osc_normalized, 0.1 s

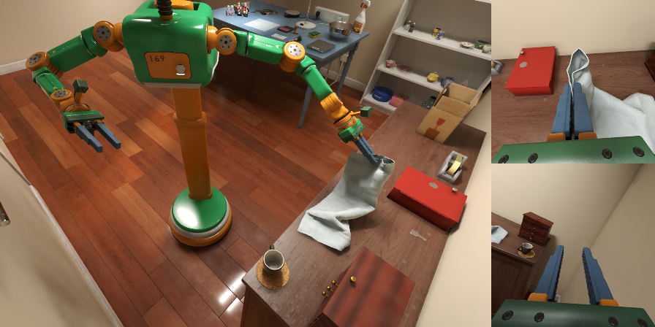R 463 -91 1146, 71 71 -5, 67 -65 35, 30. L 362 664 1001, 57 62 -54, 74 -67 0, 3. Camera 908 200 1554, -69 6 -72, 4 100 5

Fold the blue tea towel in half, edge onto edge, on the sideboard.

[0.000, 0.000, 0.000, 0.000, 0.000, 0.000, 0.24, 0.002, 0.000, 0.002, 0.006, -0.005, -0.006, 1.00]
